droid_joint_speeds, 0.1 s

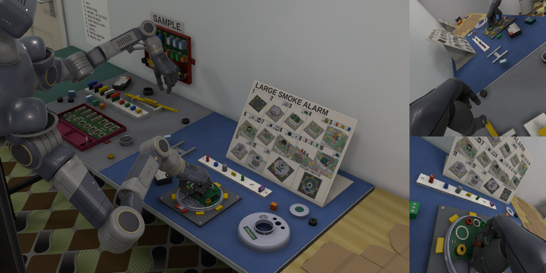R joints 40 55 -91 102 20 -76 62, 517 -100 21, 6 -1 -100, 100 2 6, 2, tips 18 35 106, 18 58 108, 6 45 63, -10 43 56, -22 41 51. L joints 60 72 -52 47 87 -96 -78, 527 457 114, 0 0 -100, -49 87 0, 12, tips 15 -28 124, 15 -65 125, 7 -44 74, -10 -40 66, -21 -39 59. Torso joints 551. Base. Camera 209 -1402 1070, 21 82 -53, 97 -25 -1

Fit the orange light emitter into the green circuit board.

[0.00, 0.00, 0.00, 0.00, 0.00, 0.00, 0.00, 0.95, -0.001, -0.013, 0.004, -0.001, 0.012, 0.000, 0.000, 0.000, 0.000, 0.000, 0.000, 0.000, 0.000, 0.000, 0.000, 0.00, 0.00, 0.00, 0.00, 0.00, 0.00, 0.00, 0.88, 0.000, 0.000, 0.000, 0.000, 0.000, 0.000, 0.000, 0.000, 0.000, 0.000, 0.000, 0.000, 0.000, 0.000, 0.000, 0.000, 0.000, 0.000, 0.00]
